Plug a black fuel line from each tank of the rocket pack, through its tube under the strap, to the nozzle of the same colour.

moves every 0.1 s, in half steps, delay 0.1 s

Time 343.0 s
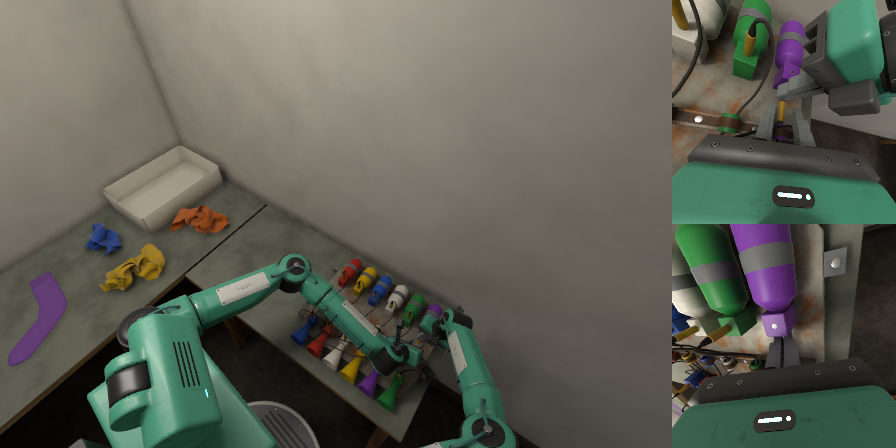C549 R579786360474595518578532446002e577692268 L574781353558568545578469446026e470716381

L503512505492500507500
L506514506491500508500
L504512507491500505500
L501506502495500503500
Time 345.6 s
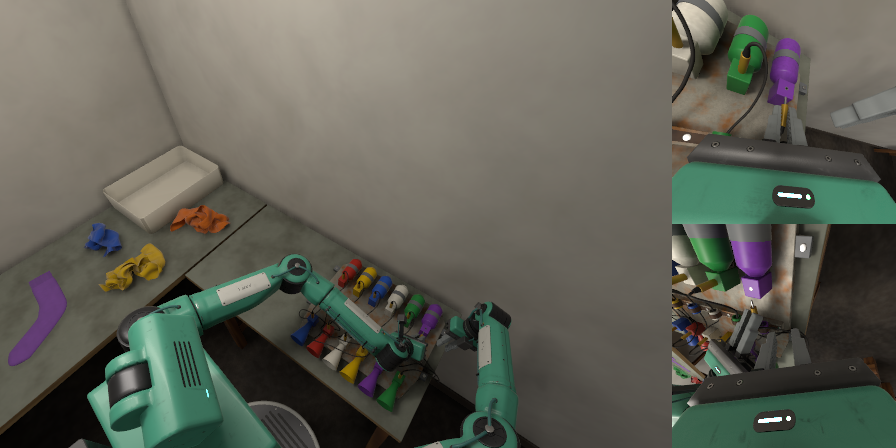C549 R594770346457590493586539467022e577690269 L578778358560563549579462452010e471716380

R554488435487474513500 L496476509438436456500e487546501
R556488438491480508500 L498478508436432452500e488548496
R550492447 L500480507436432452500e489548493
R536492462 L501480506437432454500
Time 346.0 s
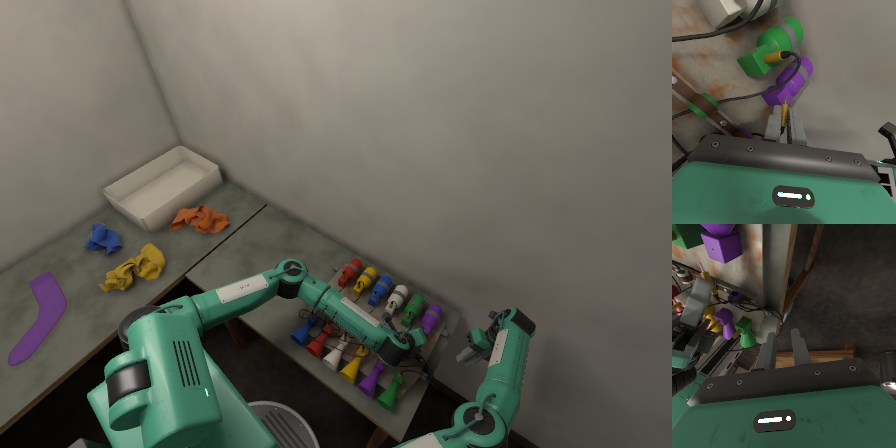C549 R606768333451585479587544477022e575695274 L578773360558565549569429514010e467724381

R514496480 L501480506439432453500
L502482508439430453500
R496498500 L503484510439430453500
L506484510439428453500
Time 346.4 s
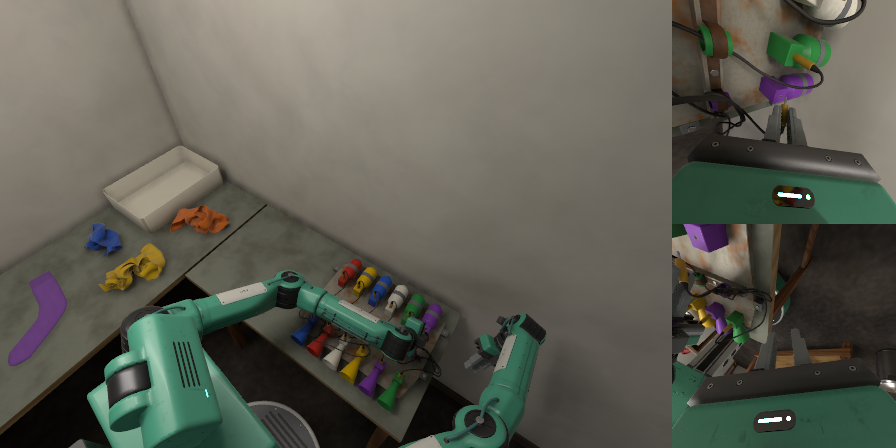C549 R609768329452585479587544477022e576696272 L579770362556568548521433571010e465735378

L508486509440428455500
L511492510441428456500e507532458
L512500512443428455500e508530455
L513508513453438461500e506526459
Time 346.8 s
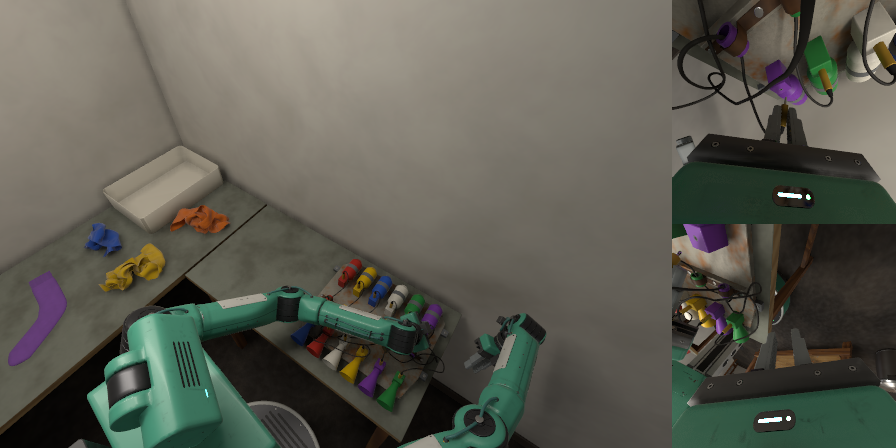C549 R609768329452585479587544477022e576696273 L582768364554570547460472587010e465744370

L510516513467458473500
L506516510482478485500
hold
hold
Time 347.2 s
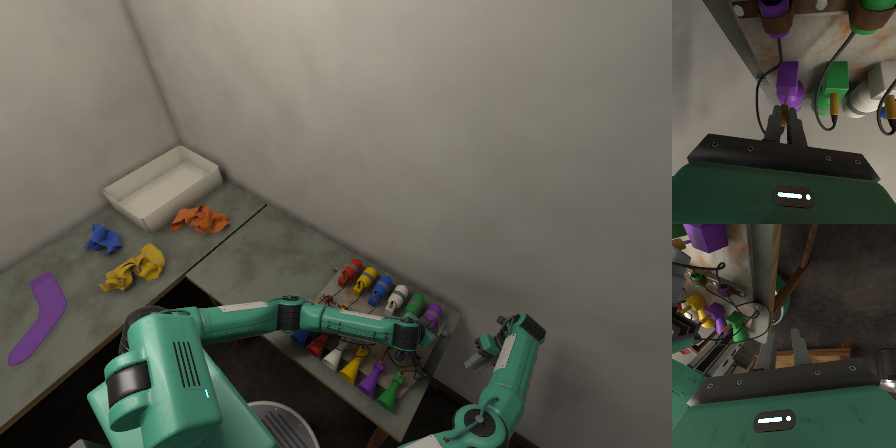C549 R609768329452585479587544477022e576696273 L584771366553571546435499576010e466749364

hold
L497498499
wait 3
L497500499
L498502501498500501500
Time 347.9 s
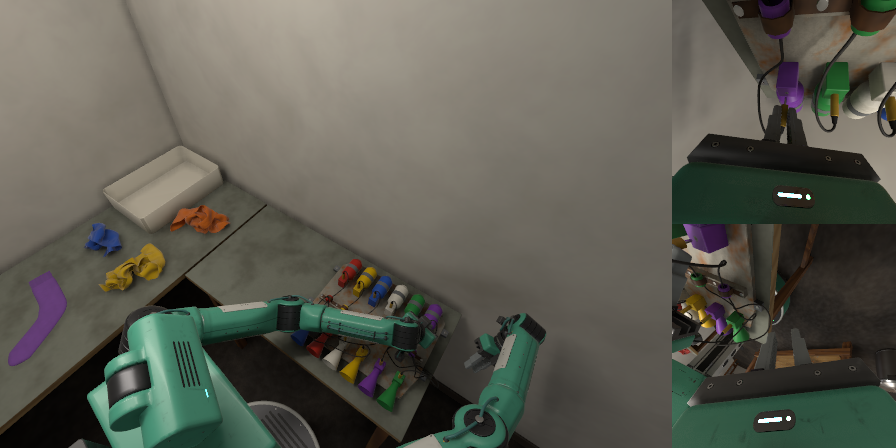C549 R609768329452585479587544477022e576696273 L584771366553571546435499576010e466749364

L498506501
L498506501
L497510499
L497512499
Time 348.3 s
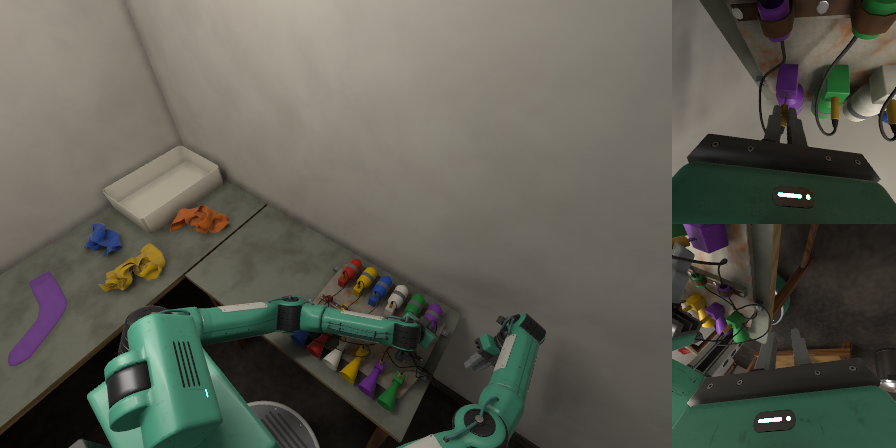C549 R609768329452585479587544477022e576696273 L584773367553572546435499576010e466749363

L496514500
L497518499
L497524499
L497528499
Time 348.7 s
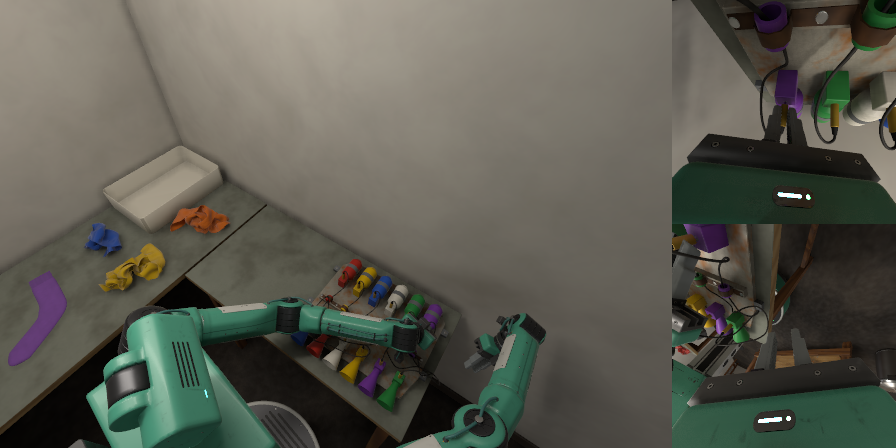C549 R609767329452585479587544477022e576696273 L584775366553571546435499576010e465750363

L498526501
hold
hold
L498514501
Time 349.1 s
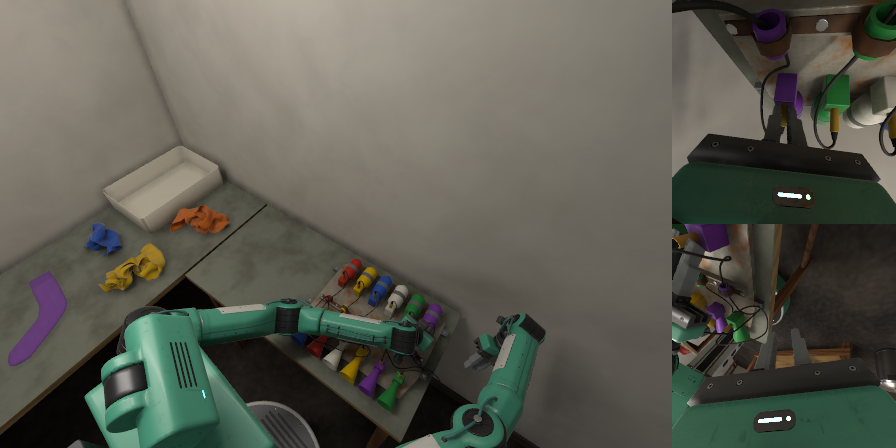C549 R609767329452585479587544477022e575696273 L584777366554570547435499576010e465751362

L498508501
L498502501
L498496501
L497494499
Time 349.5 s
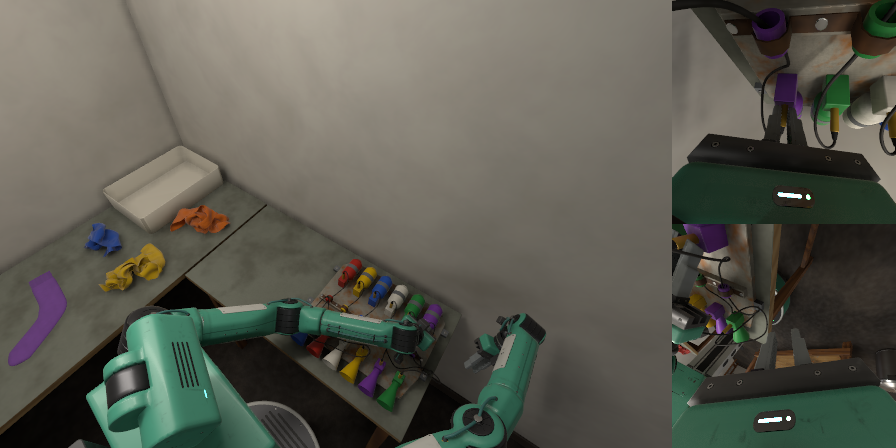C549 R609768329452585479587544477022e575696273 L584777366553571546435499576010e465751363

hold
hold
L497494499500500500514
hold
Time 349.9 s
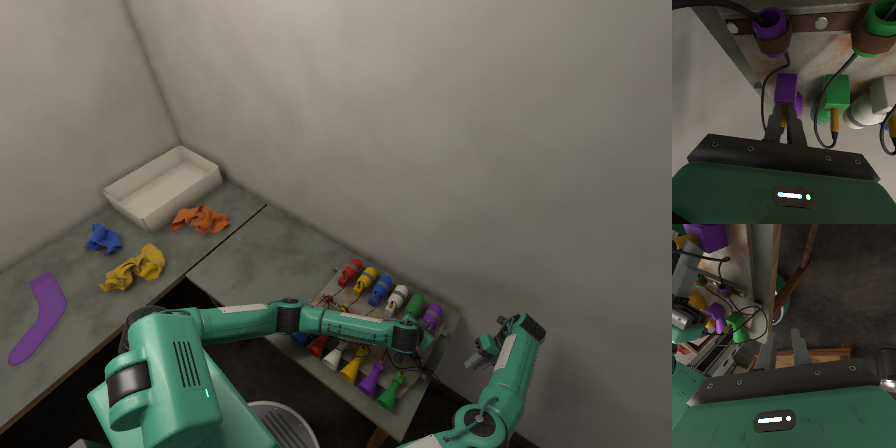C549 R609768329452585479587544477022e576696273 L584777366553572546435499576010e465751363

hold
hold
L490488495500494500500
L478470483500484500500
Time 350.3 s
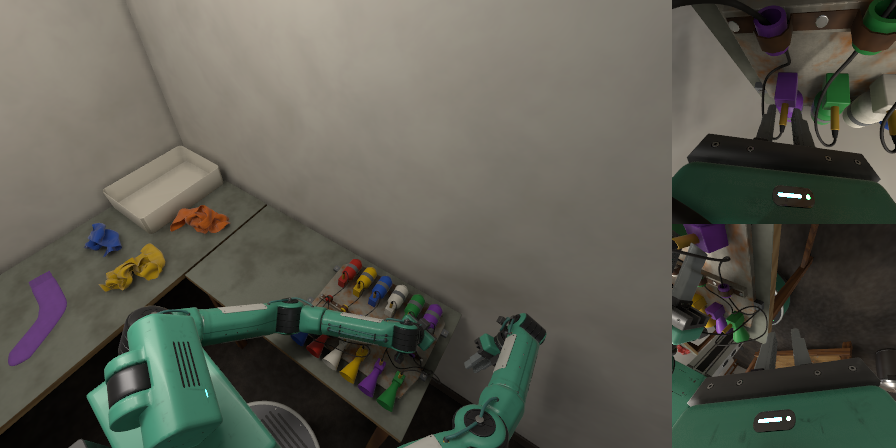C549 R609768329452585479587544477022e576696273 L584776366552572546435499576024e466751363

L471446475499480498500
L469430476500480500500e517478494
L475418485500486500540
L483412491500492500540
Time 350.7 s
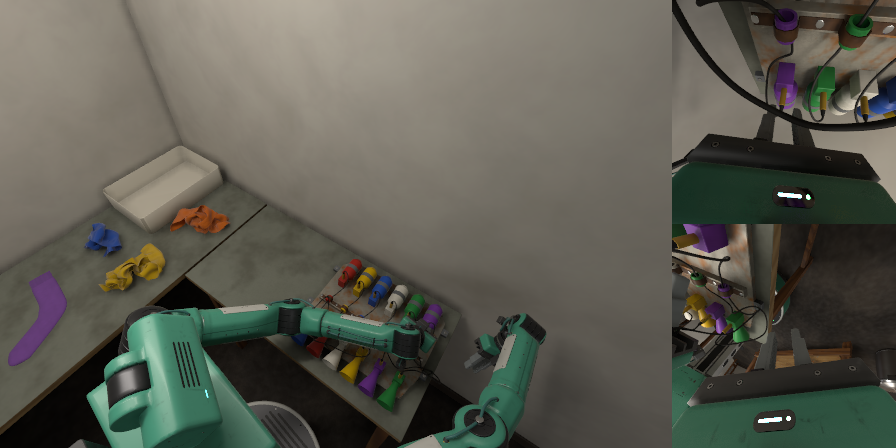C549 R609767329452585479587544477022e576696273 L579764362546572553425499567024e467749361

L482412497500498500540
L474412499500500500525
L466414502
L463414504e506470522
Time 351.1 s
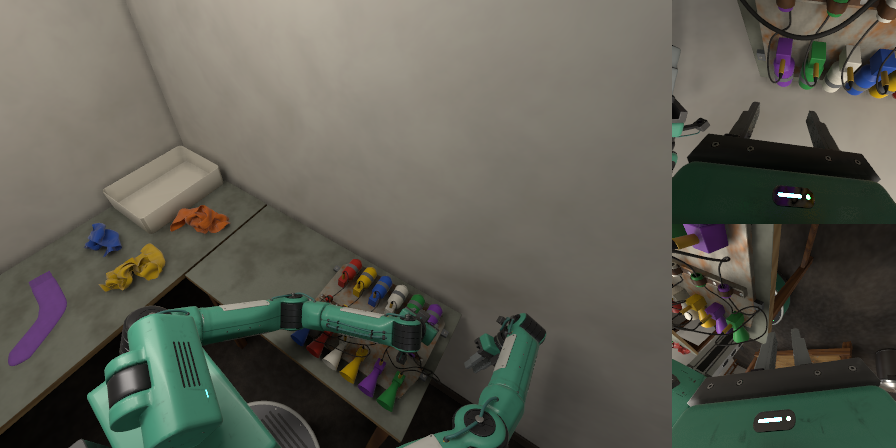C549 R609768329452585479587544477022e576696273 L575746361545572553424499565070e470743363

L464422503e506468522
L470436504
L478456502
hold
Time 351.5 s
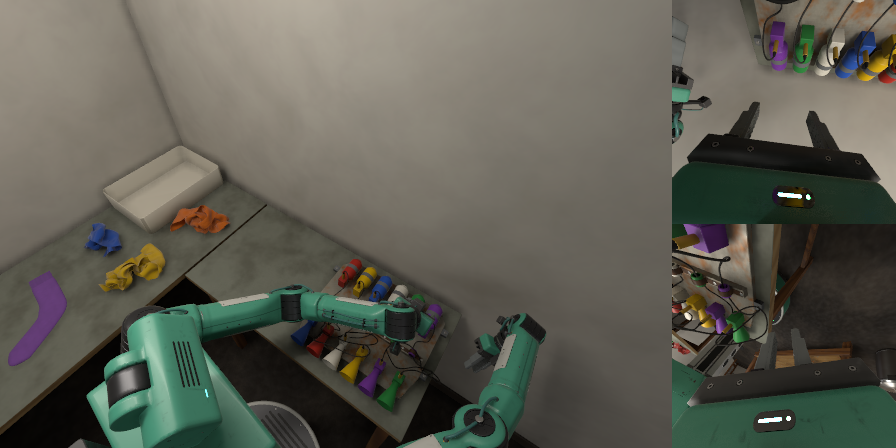C549 R609767329452585479587544477022e576696273 L568731362545572553424499565070e471738367

L496494500
hold
hold
hold
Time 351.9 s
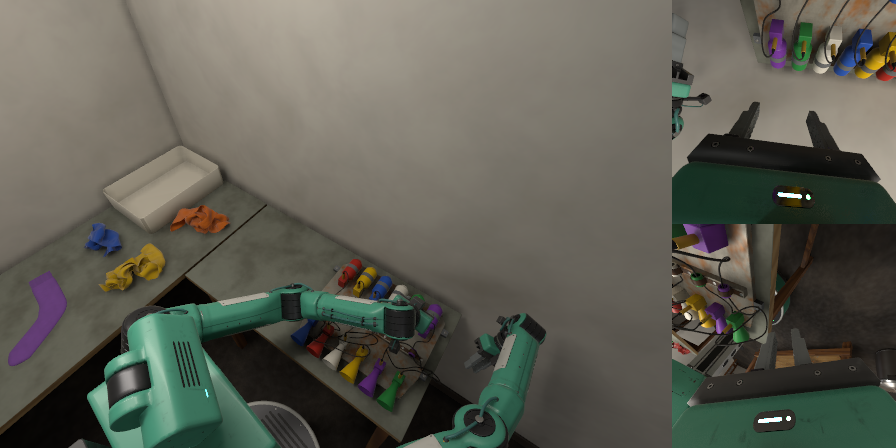C549 R609768329452585479587544477022e576696273 L568730362545572553424499565070e471737368

hold
hold
hold
hold
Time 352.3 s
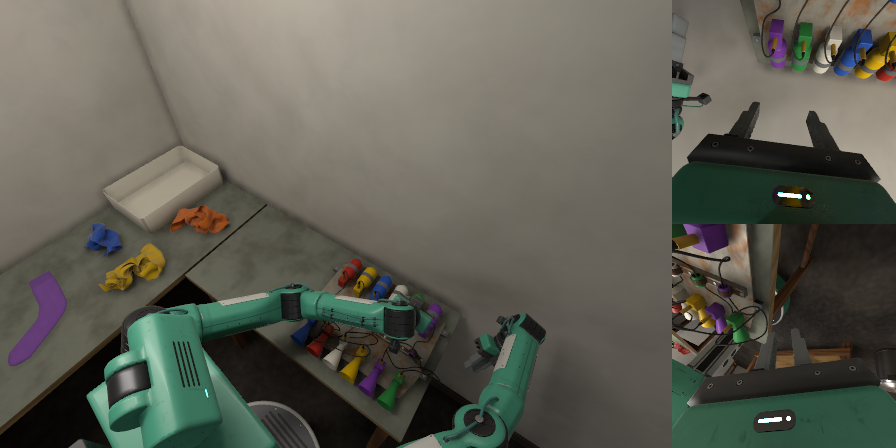C549 R609768329452585479587544477022e576696273 L568730362545572553424499565070e471737368

hold
hold
hold
hold
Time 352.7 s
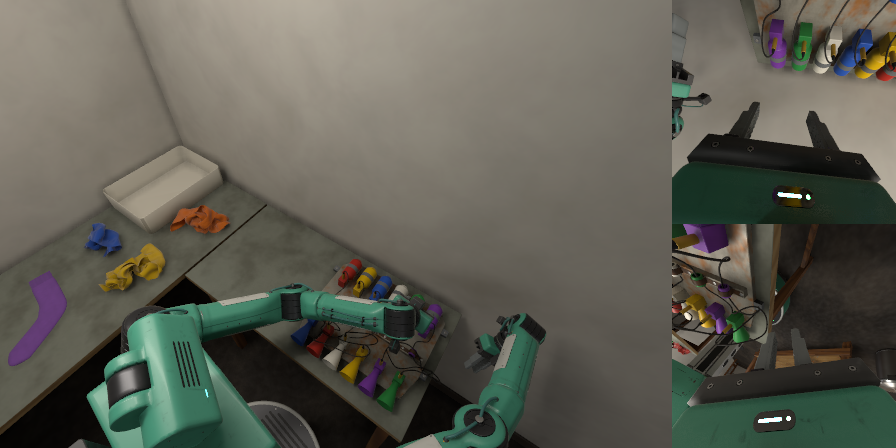C549 R609768329452585479587544477022e576696273 L568730362545572553424499565070e471737368

done
